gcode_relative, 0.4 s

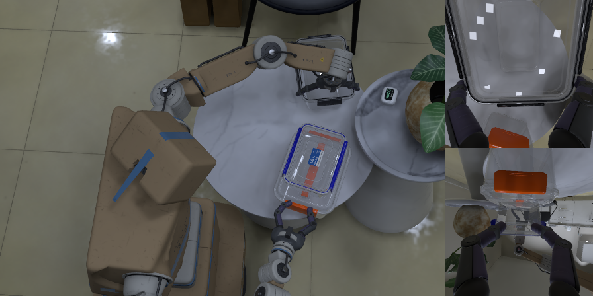R 425 88 184, 25 91 -34, -96 27 0, 44, tips 0 -30 146, 0 30 147. L 504 516 107, -3 19 -98, 99 15 0, 126, tips 0 94 132, 0 -93 134. Camera 368 -532 1945, -9 41 -91, 99 8 -6

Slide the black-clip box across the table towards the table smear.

T1 G91 G1 X0.0 Y0.0 Z0.0 A0.0 B0.0 C0.0 S43.4
T2 G91 G1 X-49.9 Y-19.0 Z-1.1 A-7.4 B-1.7 C0.3 S126.1
T2 M100 (thumb) 0.0 -1.3 0.6
T2 M100 (index) 0.0 -0.9 -0.2
